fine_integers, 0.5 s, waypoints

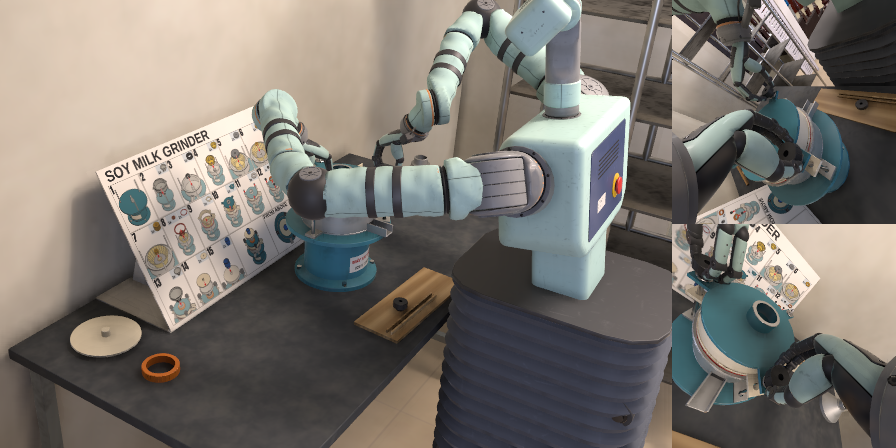R 429 -55 264, -1 1 -100, 97 -24 -1, 24, tips 11 20 104, 20 57 105, 5 57 105. L 518 104 264, 0 0 -100, 40 92 0, 23, tips 13 -21 105, 20 -56 105, 6 -58 105. Base. Camera -315 1410 978, 45 -76 -46, -85 -53 5
42895,-5503,26395,-24599,-19315,-66,2433,1141,2005,10411,1998,5682,10471,465,5712,10453,51803,10424,26412,6354,30733,-15,2310,1284,-2110,10469,1999,-5601,10454,554,-5757,10514,0,0,0

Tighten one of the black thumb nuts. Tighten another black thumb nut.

43054,-5490,26535,-24688,-19530,29,3170,1216,1625,10453,2006,6177,10481,466,6174,10491,51757,10188,26474,6318,30800,9,2965,1291,-1837,10497,2012,-5953,10474,557,-6086,10555,8,16,0
